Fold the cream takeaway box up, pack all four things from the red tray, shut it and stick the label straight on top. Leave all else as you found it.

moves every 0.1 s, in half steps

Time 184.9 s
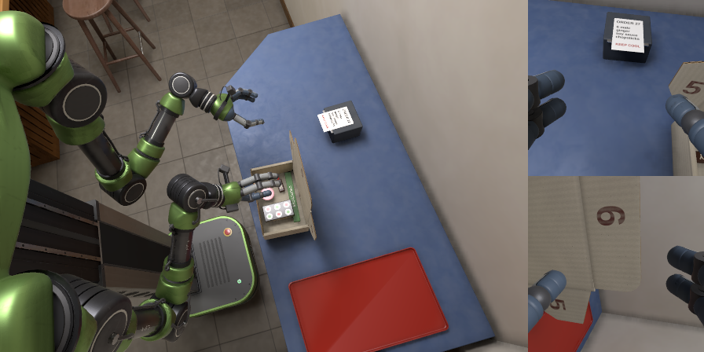C569 R488710317592530527529405508076t500453645i512546647m488546647e420722234 L475724388581553524528500404076t500547645i512454647m488454647e377719324

hold
hold
B496502499
B487507496
B474514493
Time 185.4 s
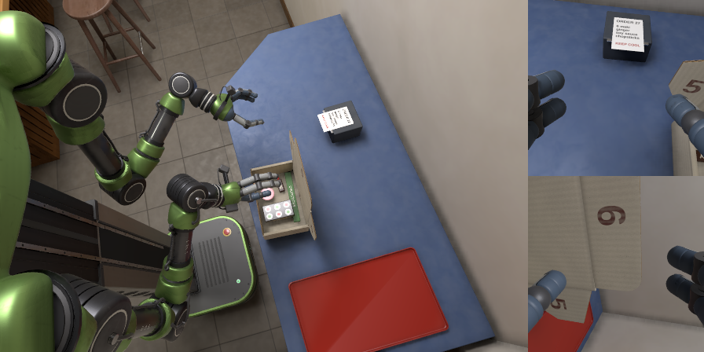C569 R487710317592530526529405508076t500453645i512546647m488546647e417722234 L474724388581553524528500404076t500547645i512454647m488454647e375719325

B462520489
B453525487
B448528486
B447528486
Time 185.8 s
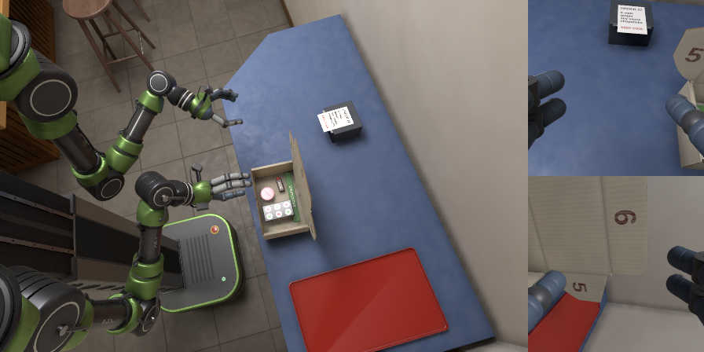C569 R469710317592530524529405507076t500453645i512546647m488546647e394722237 L458724389582553521525500403076t500547645i512454647m488454647e355719329

B451527486
B457523487
B466518490
B478512493
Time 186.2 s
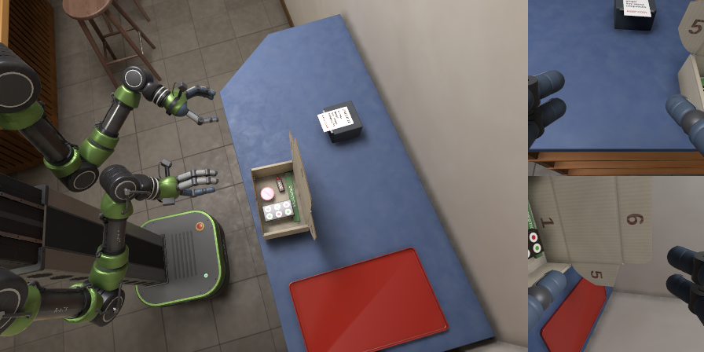C569 R445709320594530519529404506076t500453645i512546647m488546647e371722242 L438724392583553517521500402076t500547645i512454647m488454647e336719335

B491505497
hold
hold
hold
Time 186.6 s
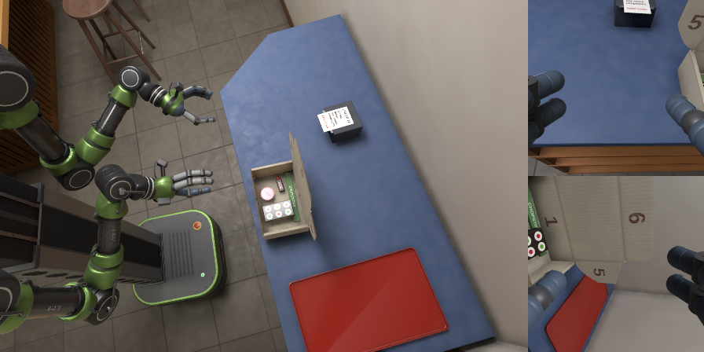C569 R444710319594530519529405506076t500453645i512546647m488546647e368722242 L437724392583553517520500402076t500547645i512454647m488454647e333719336

hold
hold
R535494506502502499500 L517522472497506502500
R586496510503504501500 L546548443496510505500
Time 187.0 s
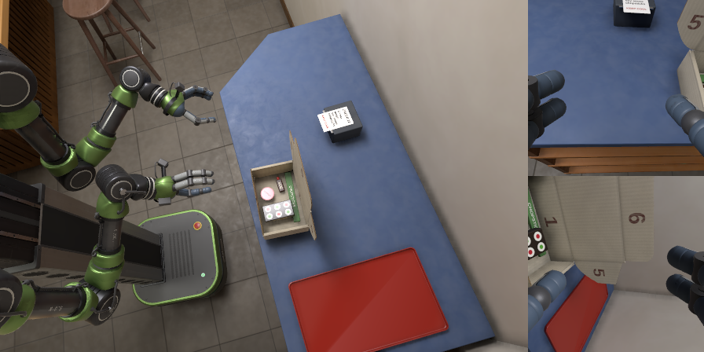C569 R445709320594530519529405505076t500453645i512546647m488546647e369722243 L437725391583553516519499402076t500547645i512454647m488454647e333719336

R624496513504506502500 L569566420496512508500
R633494512502506503500 L573570415496510508500
R631492513499504506500 L572572413497508507500
R629492513497502507500 L568570411499504503500
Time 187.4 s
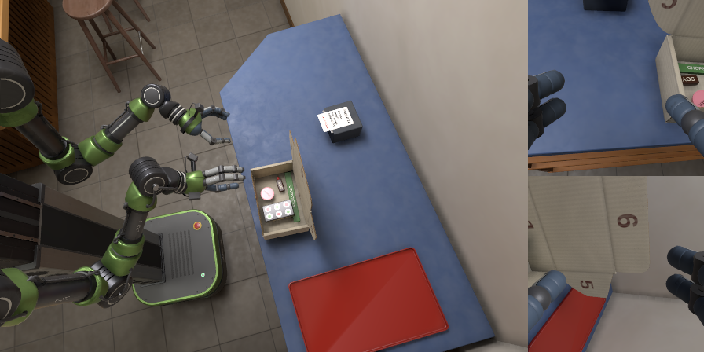C569 R468709322594531516531405503076t500453645i512546647m488546647e377721256 L450737376581558510513498401076t500547645i512454647m488454647e330719342

R626490512497500507500 L566570412502498499500
R626490512497498509500 L565570411502494496500
R626490512497496509500 L566570412503492493500
R625494510496494512500 L563572415503490491500
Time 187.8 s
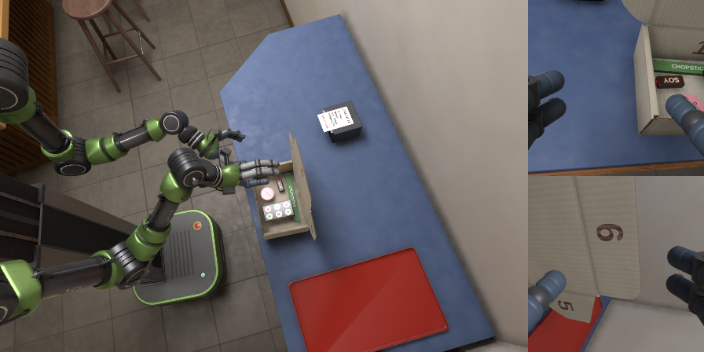C569 R490708325592537516536407505076t500453645i512546647m488546647e392717267 L462750361582557512516499401076t500547645i512454647m488454647e330720349

R610514510497494509500 L551570432503492491500
R592536508498494508500 L532568454503494493500
R564558505499496506500 L513564477
R541566504 L503558491
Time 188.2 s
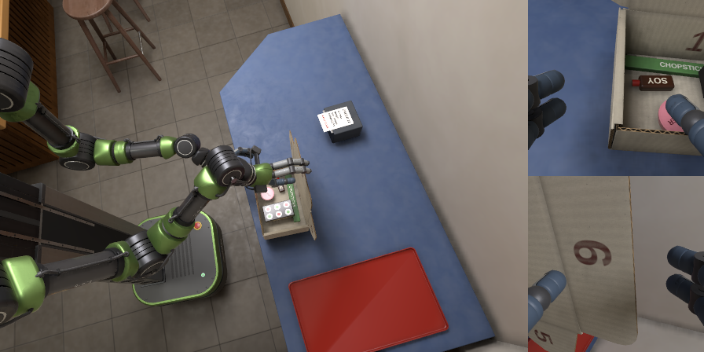C569 R508713327589542518541409508076t500453645i512546647m488546647e404712271 L469762352583553517520500402076t500547645i512454647m488454647e334721353

R517562503502498492500 L498538497
R500550500504500481500
R488534496506500469500 L494514499
R482518495508500461500
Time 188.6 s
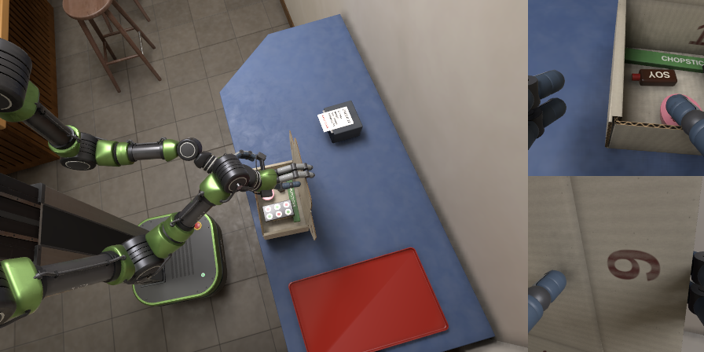C569 R510722327592534519533406507076t500453645i512546647m488546647e399714268 L470766352584552517520498402076t500547645i512454647m488454647e335721353

R477512494508500461500
R471518493507500467500i500499500m500499500
R466532492504500478500
R460548491i500497500m500497500 Lt500500501
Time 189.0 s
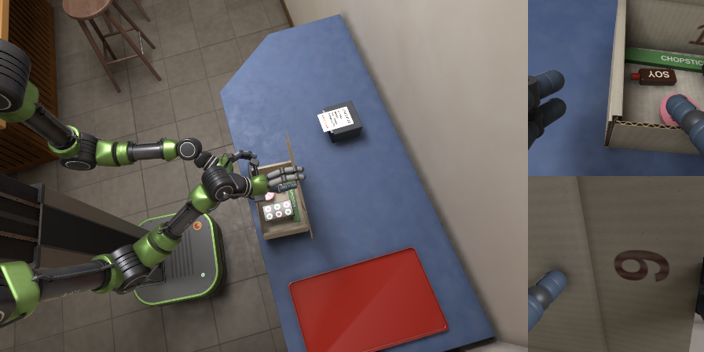C569 R506724326597513520513401503080t500453645i512551646m488550646e389718262 L469766352584552516520497402076t500547645i512454647m488454647e335721353

R457564490t500502500i500497500m500497500
R460578491t500506500i500491501m500491501
R473594492t500510500i500484502m500483502
R487592494t500510499i500481502m500481502
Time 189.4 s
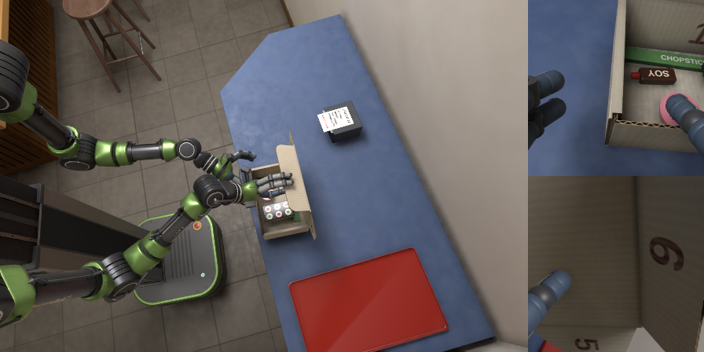C569 R499734325597511520511401502078t500458645i512553646m488553645e383720257 L469766352584552516521497402076t500547646i512454647m488454647e335721353

R496562498t500495500i500492501m500492501
R496536498i500493501m500493501
Ri500491501m500491501
Ri500489501m500489501
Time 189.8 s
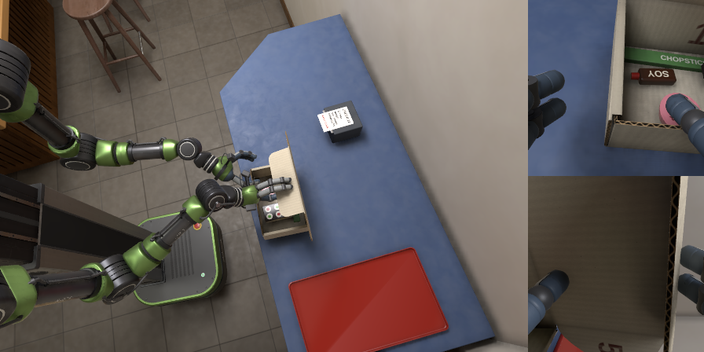C569 R498741325597510520510401502081t500454645i512553646m488553646e382720256 L469766352584552516520497402076t500547646i512454647m488454647e335721353

Ri500487501m500488501
Rt500499500i500486500m500487500
R499496496t500506500i500497500m500497500 Lt500499500
R496460486t500502500i500499500
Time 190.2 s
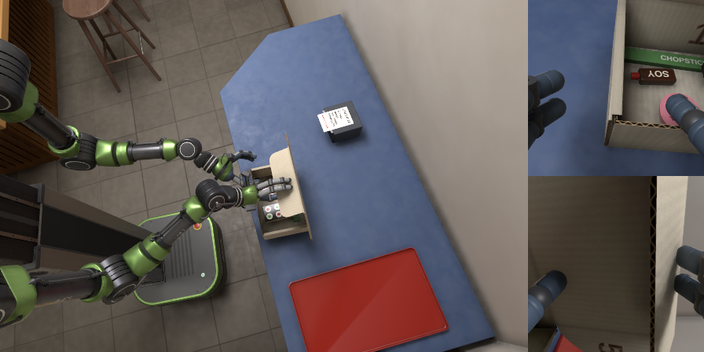C569 R498741325597511520510401502079t500454645i512551646m488551646e382720256 L469766352584553516520497402076t500547646i512454647m488454647e335721353

R492426470503502505500t500504500i500497500m500497500
R490414435511504509500t500504500i500495501m500495501
R489424401519508514500t500507499i500493500m500493500 L496500501t500494500i500506500m500506500
R491444371526512517500t500508499i500492500m500492500 L490466507504502499500t500488500i500512500m500512500
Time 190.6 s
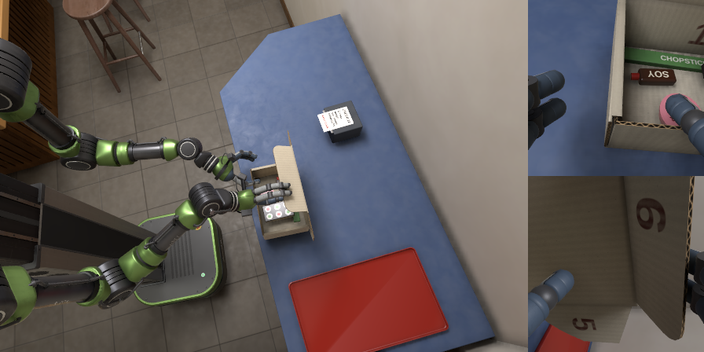C569 R496729315597515519515401497069t500460645i512547647m488547647e378721252 L470766352583553516520497402074t500546646i512455647m488455647e335721353

R495456359532514519500t500509499i500492499m500492499 L491432526507504500500t500488500i500512500m500512500
R505460357541518525500t500503501i500496500m500496500 L497416564514512500500t500488500i500511500m500511500
R521466363549518534500t500504501i500490500m500490500 L510420601524520503500t500495499i500504499m500504499
R548488377557516549500t500501500i500498500m500498500 L526432625529528507500t500499500i500501500m500501500
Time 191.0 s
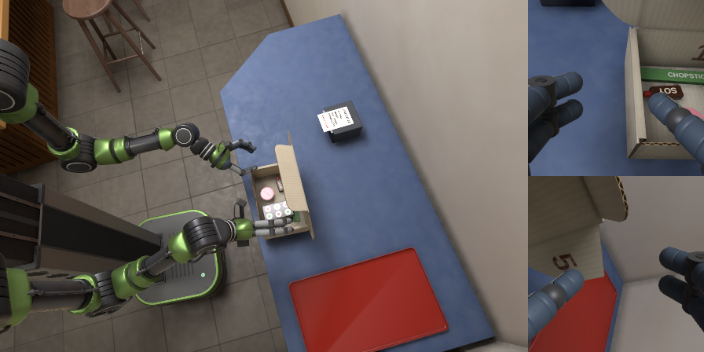C569 R497722290596526514529408472054t500467645i512539646m488539646e374722247 L469754361584552514514504401048t500533645i512468647m488468647e336721351

R572516399560510561500t500501500i500499500m500499500 L549440624529536512500t500495499i500504499m500504499
R586548435558500572500t500501500i500495500m500495500 L580446605528550517500t500486497i500511498m500511498
R589570467555492579500i500495500m500495500 L608450579526560524500t500499500i500500501m500501500
R580576490551486579500i500495500 L625456554518568531500i500498501m500498501
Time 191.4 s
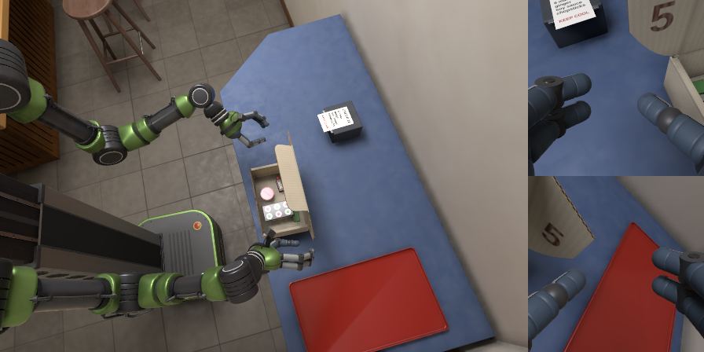C569 R511729277579556526560442444048t500469645i512534647m488534646e396718247 L482744380582558500485521403034t500525644i512474646m488474645e361721360

R566570502544484574500t500501500i500499500m500499500 L620462533512566535500
R540544502532488551500t500505500i500497500m500497500 L583470517504548528500i500499500
R516520502t500501500i500499500m500499500 L539480505
R497504499506498508500t500504500i500496500m500496500 L504490499502508506500
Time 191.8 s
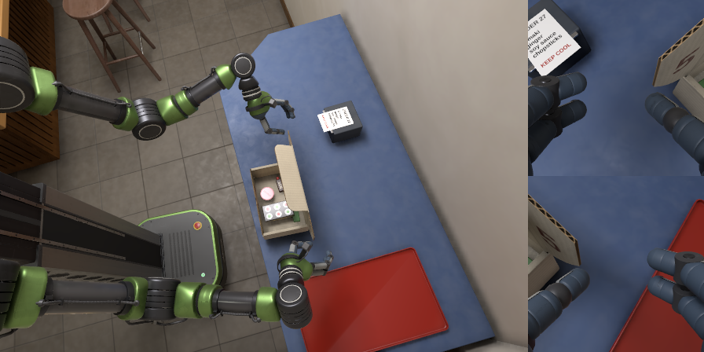C569 R520740278554571545578479441042t500472645i512531647m488531646e417709244 L499740384567571479453520414044t500531645i512470647m488470647e391709374

Rt500497500i500499500m500499500 L493494497
hold
R499500503 L501500497
R503504519 L511502481
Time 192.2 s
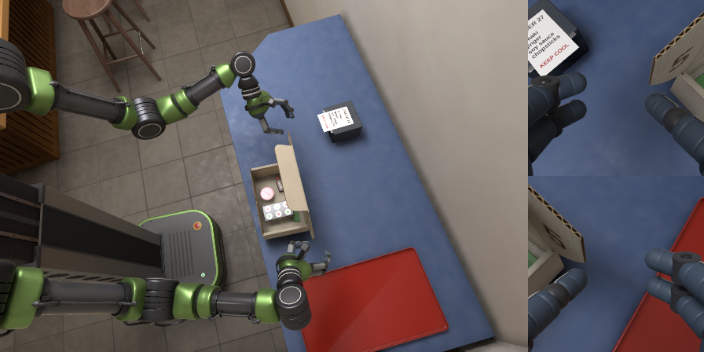C569 R519739278553571546578479441043t500469645i512530647m488530646e417709244 L498739383567571480452521415044t500531645i512470647m488470647e391709374

R503504537t500503500i500497500m500497500 L519504461t500497500i500503500m500504500
R495502554t500504500i500495500m500495500 L519502442t500496500i500505500m500505500
R487500559t500504500 L513498436t500496500i500505500m500505500
R483498554t500504500i500495500m500496500 L504496442t500496500i500505500m500505500
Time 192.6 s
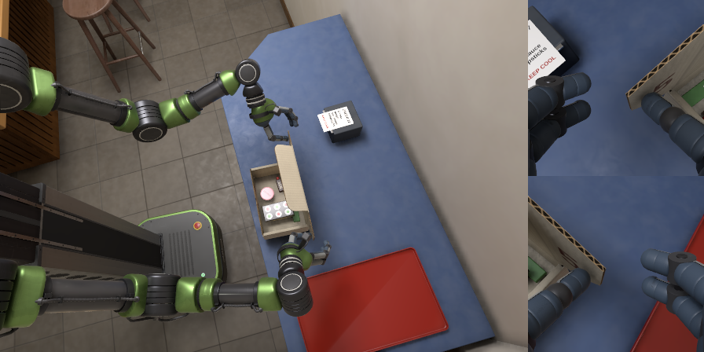C569 R519740286553571545578479441036t500472645i512526647m488526646e417709247 L501740375567572480452521415036t500528645i512474647m488474647e392709371

R486498543t500504500i500495500m500496500 L499498455t500496500i500505500m500505500
R491498526500500500500t500504500i500495500m500496500 L497500471t500496500i500505500m500505500
R494498513t500504500i500495500m500496500 Lt500496500i500505500m500505500
Rt500504500i500495500m500496500 Lt500496500i500505500m500505500
